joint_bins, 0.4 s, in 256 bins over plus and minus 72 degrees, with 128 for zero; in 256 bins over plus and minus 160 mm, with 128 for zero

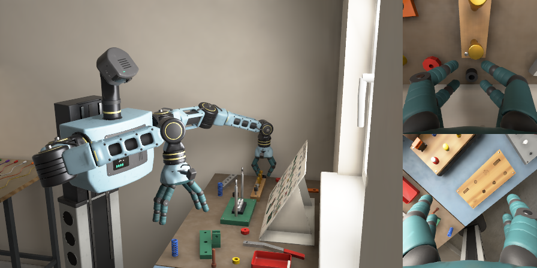R joints 105 44 -86 96 -87 100 -18, 513 -198 1062, 16 -6 -98, -34 -94 0, 112, tips 19 -66 131, 19 66 131, -19 66 131, -19 -66 131. L joints 96 94 -122 44 -73 70 150, 231 770 825, -2 5 -100, -93 -36 0, 34, tips 19 25 131, 19 -25 131, -19 -25 131, -19 26 131. Torso joints 661. Base. Camera 1229 -1064 1581, -58 77 -26, 81 59 -2

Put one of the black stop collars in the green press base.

128 128 128 128 128 128 128 255 128 128 128 128 128 128 128 128 128 128 128 128 125 126 124 127 134 124 126 78 128 128 128 128 128 128 128 128 128 128 128 128 128 128 128 128
